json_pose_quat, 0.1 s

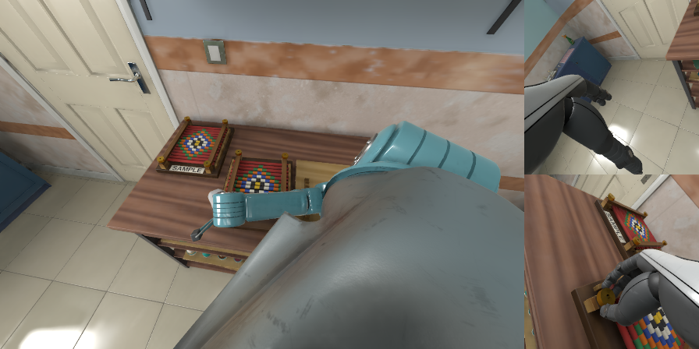R 366 -191 874, 0 0 -100, 91 -42 0, 20, tips 8 30 123, 25 64 125, 5 64 125. L 367 336 1105, 0 0 -100, -100 0 0, 96, tips 15 12 123, 21 -106 124, 4 -106 125. Base. Head -52 51. Camera 96 -59 1415, 39 -49 -78, -78 -62 0
{"right": {"position": [0.366, -0.191, 0.874], "rotation": [0.001, -0.844, -0.537, -0.001], "gripper": 0.020, "thumb": [0.008, 0.030, 0.123], "index": [0.025, 0.064, 0.125], "middle": [0.005, 0.064, 0.125]}, "left": {"position": [0.367, 0.336, 1.105], "rotation": [0.000, 0.707, -0.707, 0.000], "gripper": 0.096, "thumb": [0.015, 0.012, 0.123], "index": [0.021, -0.106, 0.124], "middle": [0.004, -0.106, 0.125]}, "base": [0.000, 0.000, 0.000], "head": [-0.900, 0.895]}

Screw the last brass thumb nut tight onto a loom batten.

{"right": {"position": [0.366, -0.190, 0.874], "rotation": [0.001, -0.844, -0.536, 0.002], "gripper": 0.021, "thumb": [0.009, 0.029, 0.123], "index": [0.024, 0.066, 0.125], "middle": [0.004, 0.066, 0.125]}, "head": [-0.898, 0.895]}
